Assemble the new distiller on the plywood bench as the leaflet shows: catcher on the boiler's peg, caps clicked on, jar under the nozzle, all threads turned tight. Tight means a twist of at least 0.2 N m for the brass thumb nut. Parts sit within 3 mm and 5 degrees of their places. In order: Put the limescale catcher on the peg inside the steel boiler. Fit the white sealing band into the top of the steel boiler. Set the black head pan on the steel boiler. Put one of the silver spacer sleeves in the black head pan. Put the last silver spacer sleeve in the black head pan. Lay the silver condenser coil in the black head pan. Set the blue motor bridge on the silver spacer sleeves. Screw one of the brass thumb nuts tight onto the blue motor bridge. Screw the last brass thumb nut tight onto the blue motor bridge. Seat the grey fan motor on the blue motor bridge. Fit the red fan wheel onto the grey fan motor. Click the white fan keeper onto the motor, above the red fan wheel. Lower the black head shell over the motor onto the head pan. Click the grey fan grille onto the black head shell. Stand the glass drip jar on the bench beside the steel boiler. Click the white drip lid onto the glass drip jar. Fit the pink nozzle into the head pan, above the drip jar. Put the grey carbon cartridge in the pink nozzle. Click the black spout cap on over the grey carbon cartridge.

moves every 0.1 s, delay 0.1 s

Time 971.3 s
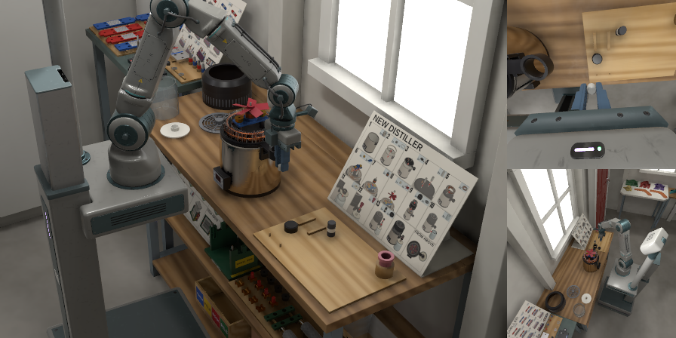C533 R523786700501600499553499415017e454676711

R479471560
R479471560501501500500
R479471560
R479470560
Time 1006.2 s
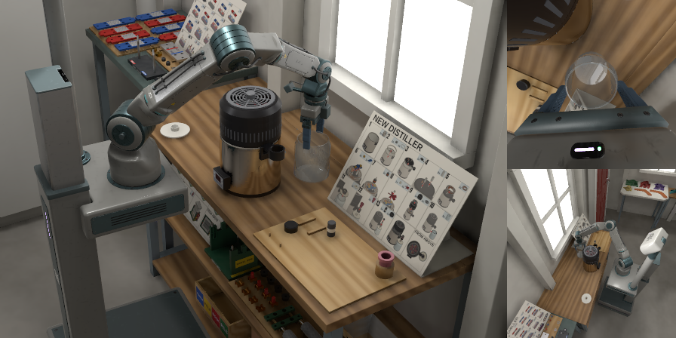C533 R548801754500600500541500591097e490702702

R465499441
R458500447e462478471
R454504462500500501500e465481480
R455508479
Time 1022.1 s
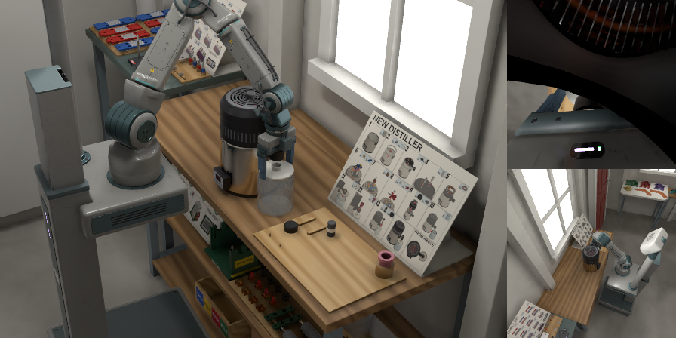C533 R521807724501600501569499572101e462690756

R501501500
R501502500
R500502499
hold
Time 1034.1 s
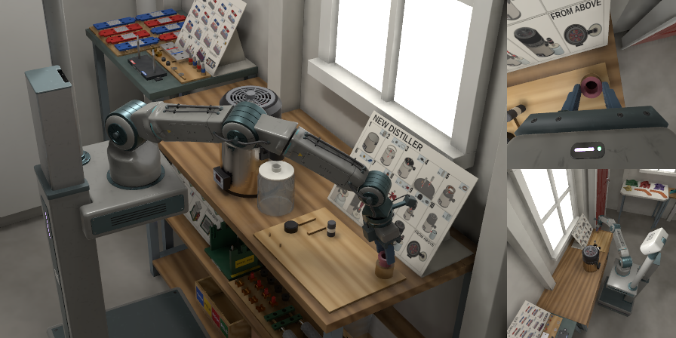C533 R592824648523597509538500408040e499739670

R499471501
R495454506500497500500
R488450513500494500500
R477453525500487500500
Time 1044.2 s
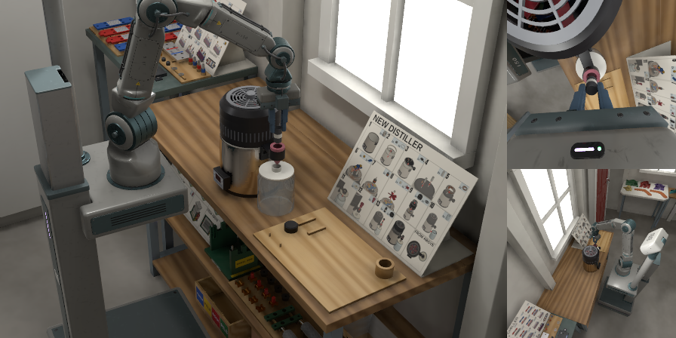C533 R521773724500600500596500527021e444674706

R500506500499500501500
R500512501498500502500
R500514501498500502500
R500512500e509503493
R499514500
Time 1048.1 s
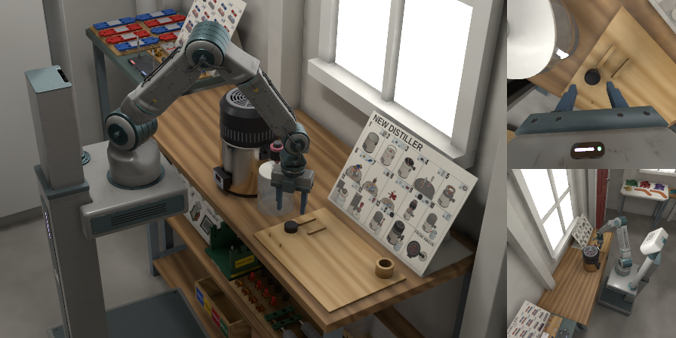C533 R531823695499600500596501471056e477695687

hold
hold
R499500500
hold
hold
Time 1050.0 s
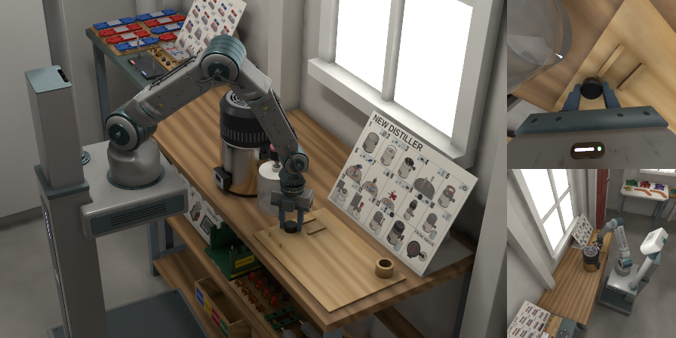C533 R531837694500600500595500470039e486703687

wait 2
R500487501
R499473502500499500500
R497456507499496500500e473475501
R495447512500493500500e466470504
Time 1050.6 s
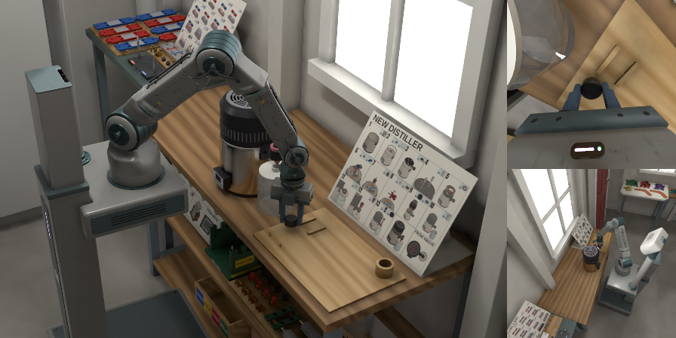C533 R531830695500600500596500471039e482699687

R495441517500491500500e463468509
R493440520500490501500e462470513
R493440521500489501500
R493440521500488501500
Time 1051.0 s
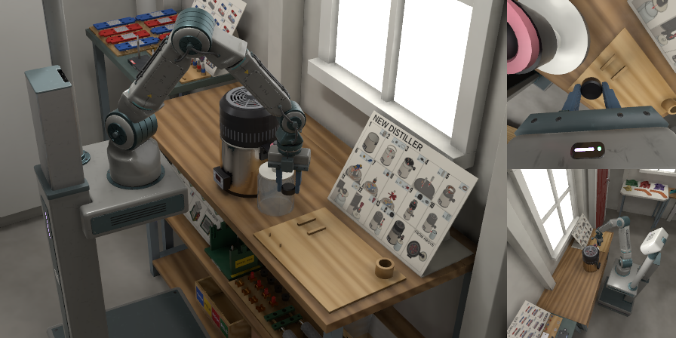C533 R528802703501600499599499486039e464684692

R493441523501487501500
R492443526501486501500
R490449530500483500500
R489458534500481500500
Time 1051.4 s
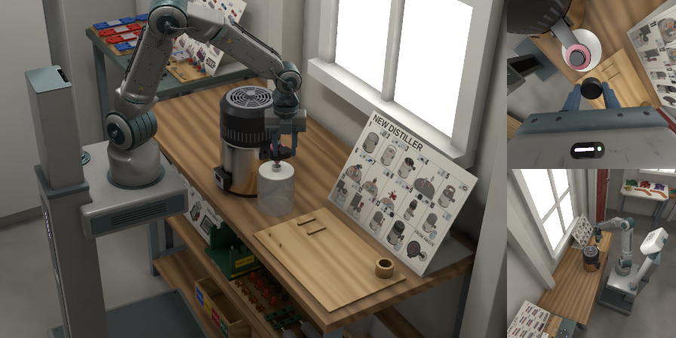C533 R525779713501600500600499507039e449676701

R489477532500483501500
R492495525501486501500
R496511514501491500500
R499518506
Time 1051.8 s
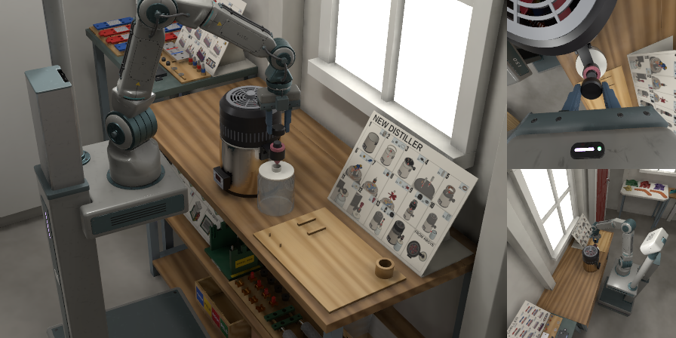C533 R521775724500600500596500527039e445674705

R500514502
R500506500500500500500
hold
hold
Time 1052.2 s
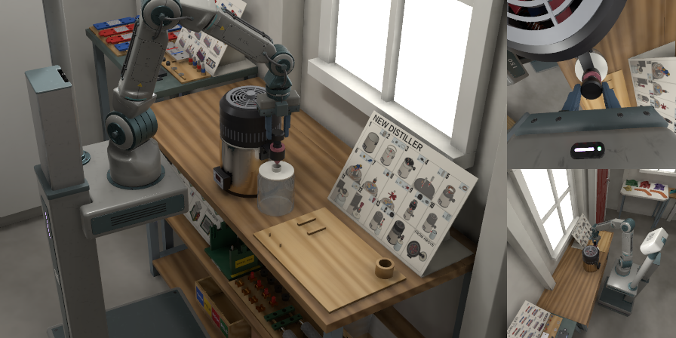C533 R521778724500600500596500527039e447675704

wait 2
R500502500500500501500
R501504499
R501506499500500501500
R500506500
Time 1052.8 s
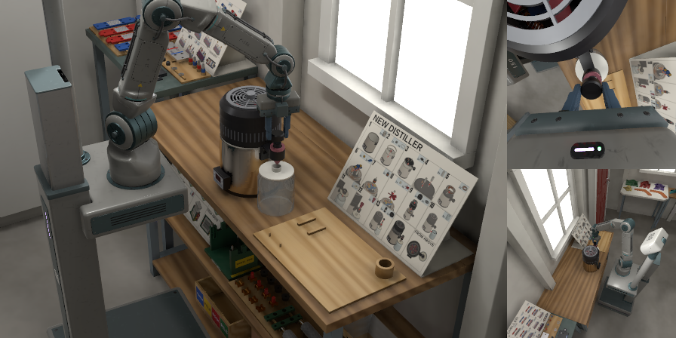C533 R521780724499600500596501527039e449675703

R500506500
R500506500
R500506500
R500506500
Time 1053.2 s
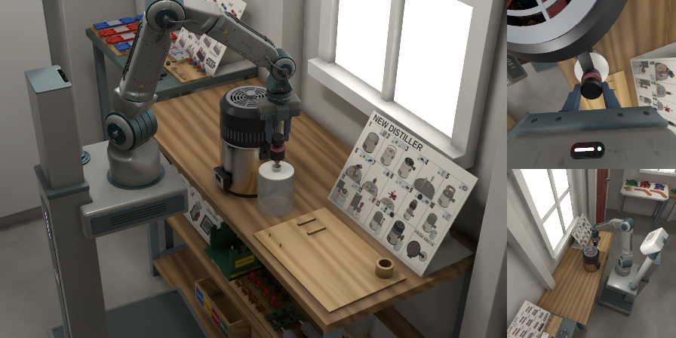C533 R521782724499600500596501527039e450676703

R500506500
R500506500
R500506500
R500506500
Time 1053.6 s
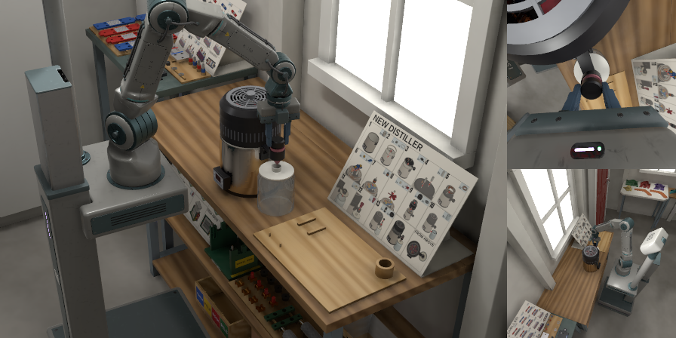C533 R521784724499600500596501527039e451676702

R500506500
hold
hold
R499503501
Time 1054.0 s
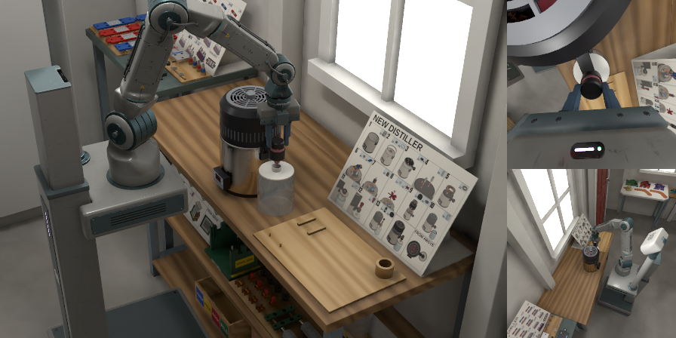C533 R521785724500600500596500527039e452677702

R499500500
R499498500
R500496500
R500496500
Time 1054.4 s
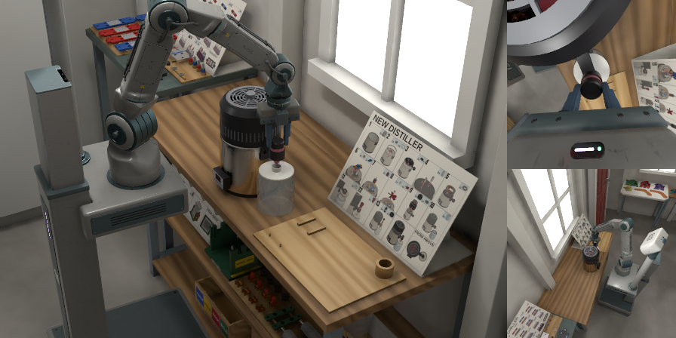C533 R521785724499600500596501527039e451676702

hold
hold
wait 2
R501500501
R502500501
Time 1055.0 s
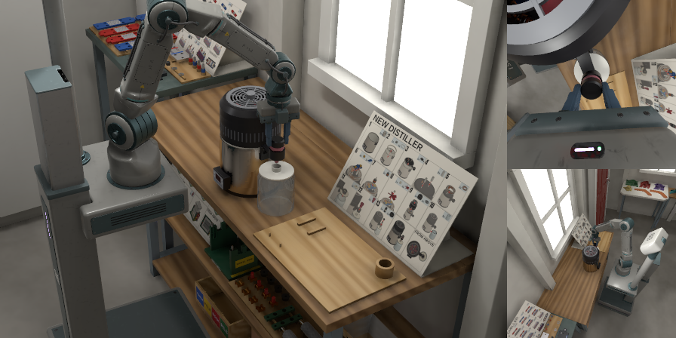C533 R521784724499600500596501527039e451676702

R502502501
R501504500
hold
hold
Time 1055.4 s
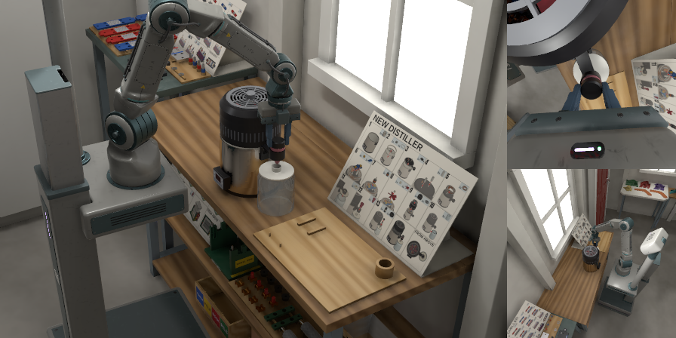C533 R521785724499600500596501527039e452677702

hold
R500500501500500500510
hold
hold
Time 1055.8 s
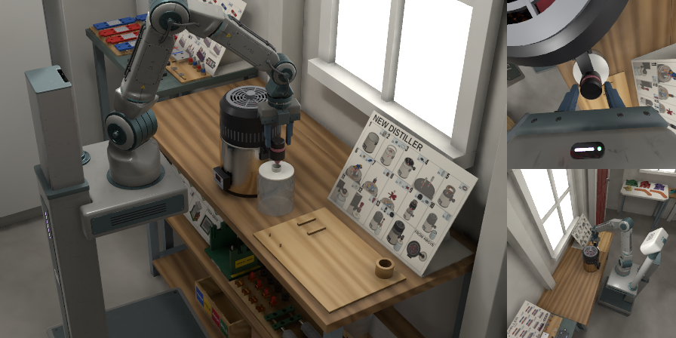C533 R521785724499600500596501527049e452677702

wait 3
R500487499
R501472498
R503456490
R505449480
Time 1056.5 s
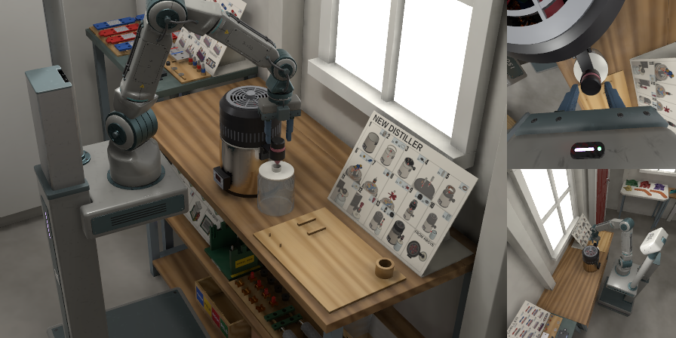C533 R521780724499600500596501527049e449675703

R508447469
R508452465
R507464469
R505476478e499501493
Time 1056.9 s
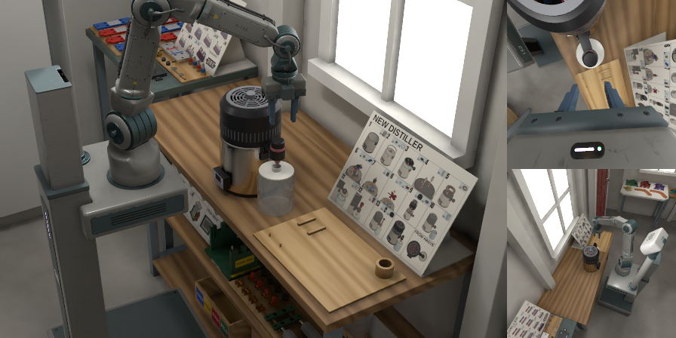C533 R525757712499600500596500527049e441673705

R503488489
R501496495
hold
R500500500
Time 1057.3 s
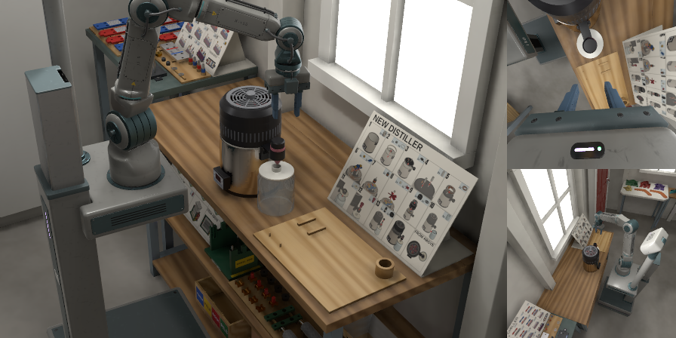C533 R526752707499600500596501527049e440673704

hold
hold
hold
hold
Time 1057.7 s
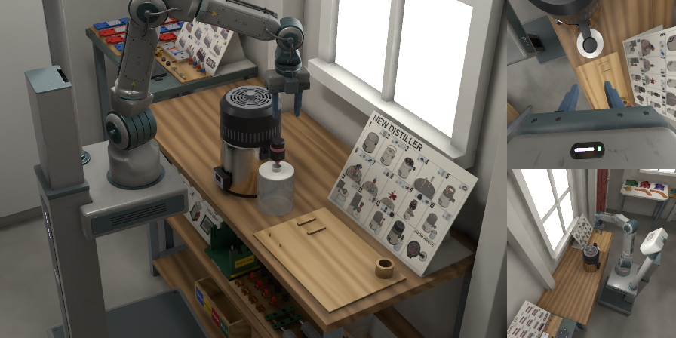C533 R526752707499600500596501527049e441673704

hold
hold
hold
hold
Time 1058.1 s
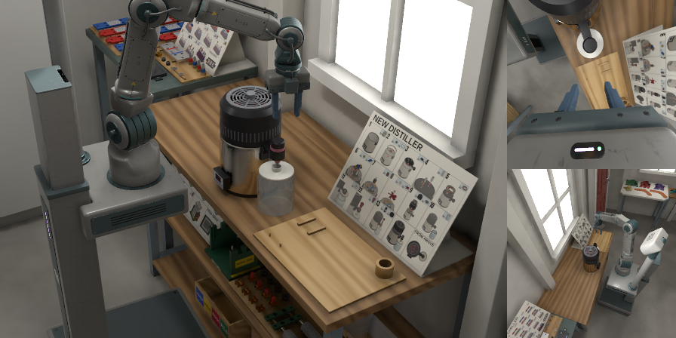C533 R526752707499600500596501527049e441673704

done
